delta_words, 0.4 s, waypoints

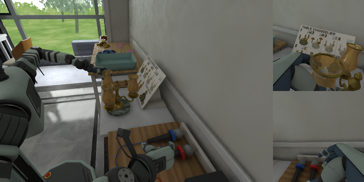R 69 360 250, -1 57 82, 100 -1 1, 47, tips 12 -1 104, 12 79 105, 5 37 62, -9 34 55. L -205 431 834, 65 51 -56, -66 1 -75, 56, tips 12 -4 105, 20 -71 106, 5 -75 105, -8 -35 47. Base. Camera 648, 1 55 83, 100 -1 0

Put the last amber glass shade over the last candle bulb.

R right 0 close 1t500499500i500500500m500500500 L left 30 up 29 away 26 tipaway 0 open 13t500507500i500490500m500493500r500501504 B500500500
